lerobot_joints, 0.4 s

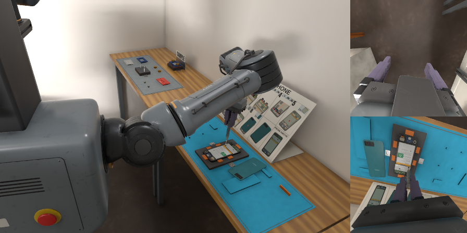R joints -23 114 3 84 -71 24 145, 397 -634 967, 0 0 -100, 78 63 0, 14. L joints 21 -7 -40 87 26 -110 15, 463 -22 772, 0 0 -100, 0 -100 0, 94. Torso joints 358. Base. Camera -428 -226 1572, 82 -17 -55, -19 -98 3
{"right_j1.pos": -22.8, "right_j2.pos": 114.4, "right_j3.pos": 3.1, "right_j4.pos": 84.2, "right_j5.pos": -70.7, "right_j6.pos": 24.4, "right_j7.pos": 145.1, "right_grip.pos": 15, "left_j1.pos": 21.4, "left_j2.pos": -7.2, "left_j3.pos": -40.4, "left_j4.pos": 86.8, "left_j5.pos": 26.2, "left_j6.pos": -109.6, "left_j7.pos": 15.3, "left_grip.pos": 100, "t1.pos": 357.9, "forward.pos": 0.0, "left.pos": 0.0, "turn_left.pos": 0.0}

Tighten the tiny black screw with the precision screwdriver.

{"right_j1.pos": -21.9, "right_j2.pos": 119.7, "right_j3.pos": -4.2, "right_j4.pos": 85.8, "right_j5.pos": -63.1, "right_j6.pos": 29.3, "right_j7.pos": 97.4, "right_grip.pos": 5, "left_j1.pos": 21.5, "left_j2.pos": -7.2, "left_j3.pos": -40.4, "left_j4.pos": 86.8, "left_j5.pos": 26.2, "left_j6.pos": -109.6, "left_j7.pos": 15.3, "left_grip.pos": 100, "t1.pos": 357.9, "forward.pos": 0.2, "left.pos": 0.0, "turn_left.pos": 0.0}
